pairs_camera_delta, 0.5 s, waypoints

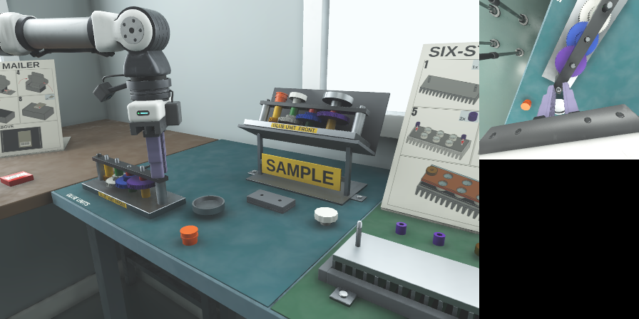R -139 16 598, 4 95 30, -1 -30 95, 16. Base. Camera 269, -4 -95 -30

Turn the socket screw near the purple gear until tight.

position x=+0 y=+0 z=-1 rotation rx=-0.9 ry=-26.2 rz=-8.5 | base forward=+0 left=+0 turn_left=+0.0
